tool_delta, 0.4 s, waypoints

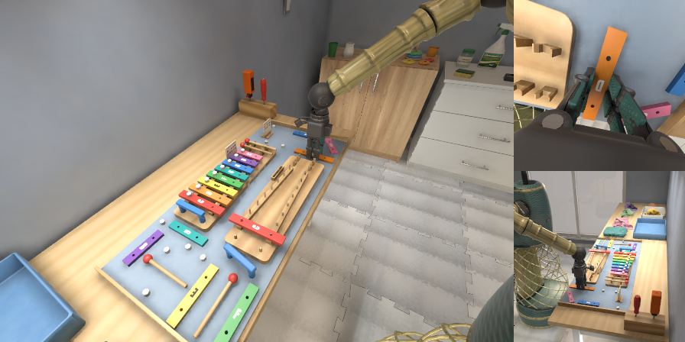R 203 550 758, 1 100 0, 52 0 85, 25. Base. Camera 581, -3 64 77, 100 5 0

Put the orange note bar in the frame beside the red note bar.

R500500498500500500492
